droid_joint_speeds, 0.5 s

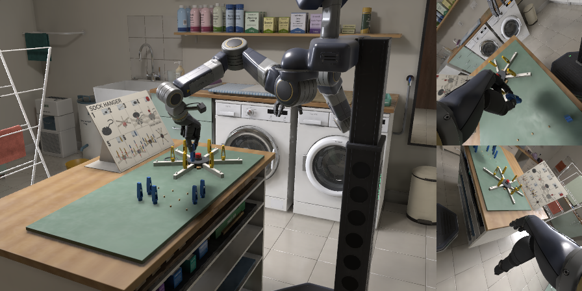R joints 106 43 -50 111 86 -116 -53, 270 -402 172, 0 0 -100, 71 71 0, 96, tips 15 -12 123, 21 106 124, 4 106 125, -13 107 122, -28 104 102. L joints -23 105 112 90 -89 -102 -153, 444 218 159, 0 0 -100, 0 100 0, 2, tips 15 -34 124, 16 -59 125, 6 -44 66, -9 -40 59, -21 -40 53. Torso joints 613. Base. Camera -252 1441 603, 42 -86 -30, -90 -43 -1

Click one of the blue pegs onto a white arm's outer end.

[0.00, 0.00, 0.00, 0.00, 0.00, 0.00, 0.00, 0.00, 0.000, 0.000, 0.000, 0.000, 0.000, 0.000, 0.000, 0.000, 0.000, 0.000, 0.000, 0.000, 0.000, 0.000, 0.000, -0.68, -0.11, -0.18, -0.14, 0.46, 0.10, 0.74, 1.00, 0.000, 0.000, 0.000, 0.000, -0.002, 0.001, 0.000, -0.002, -0.004, -0.001, -0.005, -0.004, -0.001, -0.002, -0.002, 0.001, 0.000, 0.000, 0.000]
